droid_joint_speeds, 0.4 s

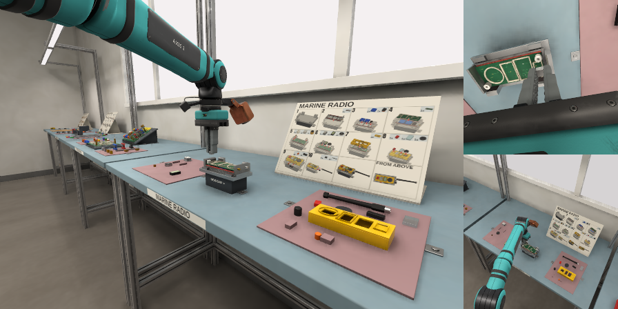R joints -26 7 91 0 82 22, 663 295 109, 0 0 -100, -6 100 0, 11. Camera 277 -254 216, 64 75 -18, 76 -65 -1

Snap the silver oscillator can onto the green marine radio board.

[0.00, 0.00, 0.01, 0.00, -0.01, 0.00, 1.00]
